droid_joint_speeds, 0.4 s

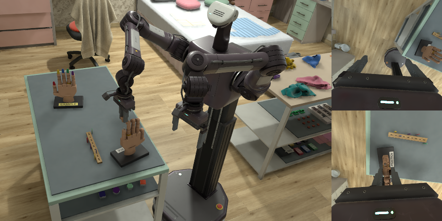R joints 124 26 -122 96 -71 28 -19, 511 -138 1101, 0 0 -100, -11 -99 0, 23. L joints 147 24 -140 81 -84 52 126, 526 245 1266, 0 0 -100, 0 -100 0, 110. Torso joints 800. Base. Camera 1215 741 1978, -60 -54 -59, -71 69 10

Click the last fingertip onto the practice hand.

[-0.07, 0.00, -0.02, 0.01, 0.06, -0.07, -0.01, 1.00, 0.00, 0.00, 0.00, 0.00, 0.00, 0.00, 0.00, 0.00, 0.000, 0.000, 0.000, 0.000]
